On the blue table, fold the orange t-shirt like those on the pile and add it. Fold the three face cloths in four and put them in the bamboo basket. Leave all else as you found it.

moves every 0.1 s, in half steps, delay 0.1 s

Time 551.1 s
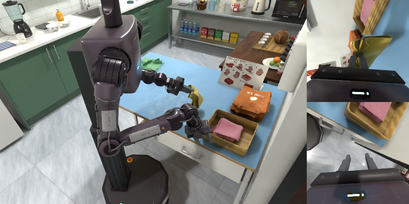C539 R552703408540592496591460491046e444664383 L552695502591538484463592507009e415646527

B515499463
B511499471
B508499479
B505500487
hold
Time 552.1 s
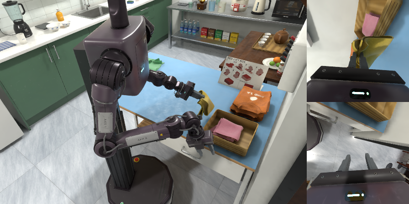C539 R552703394539591491589460480046e442664382 L563694487589538473464593511009e433646529

hold
hold
L498486499
L500472496502504501500
L503460492502506501500
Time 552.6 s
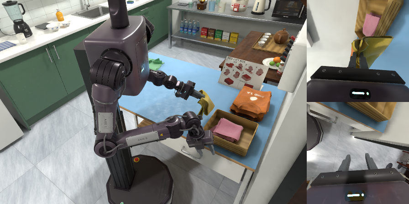C539 R552703394539591491589460480046e442664382 L564692487588538473464592512009e433646529

L507454488502506501500
L512460484501506503500
L515470479502508504500
L518480471502508504500
L522484464501508503500
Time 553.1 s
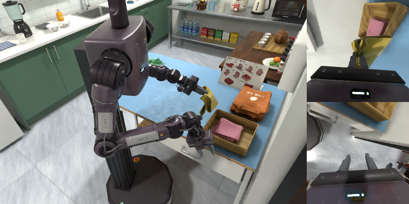C539 R552703394539591491589460480046e442664382 L567683481585541468462591515009e437648532

L528488459502510501500
L531490453503510502500
L534492453502510504500
L535492451502510504500
L535494451502510504500e555532473
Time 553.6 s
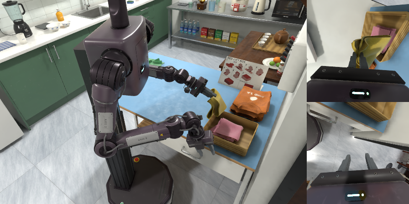C539 R552703394539591491589460480046e442664382 L577680469581544461461590520009e450657529

L534496453502508504500e554530470
L533498454502508504500
L535500456501508503500
L536502457501508503500
L536504457502508504500
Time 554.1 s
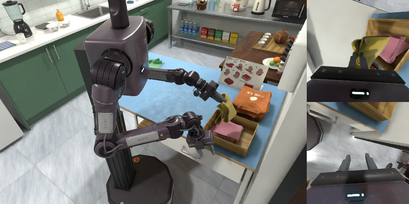C539 R552703394539591491589460480046e442664382 L587681456577546456460589524009e465664522

L536504457502508504500
L535506458501508503500
L534508460502508501500
L532510463503508502500e548504471
L529512468502508504500
